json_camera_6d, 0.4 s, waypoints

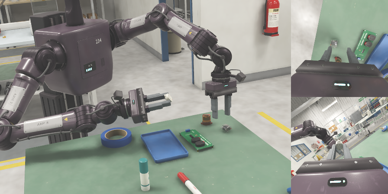R 69 8 1178, 97 -21 -9, 11 78 -62, 22. L 274 59 1283, 6 97 24, -85 18 -50, 50. Camera 620, -7 -93 -37
{"right": {"position": [0.069, 0.008, 1.178], "rotation": [-0.202, -0.592, -0.781, 0.115, 0.777, -0.619], "gripper": 0.022}, "left": {"position": [0.274, 0.059, 1.283], "rotation": [0.528, 0.172, -0.832, -0.847, 0.175, -0.502], "gripper": 0.050}}

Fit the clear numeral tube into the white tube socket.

{"right": {"position": [0.068, 0.008, 1.177], "rotation": [-0.200, -0.590, -0.783, 0.105, 0.781, -0.615], "gripper": 0.000}, "left": {"position": [0.292, 0.068, 1.295], "rotation": [0.513, 0.155, -0.844, -0.846, 0.254, -0.468], "gripper": 0.050}}
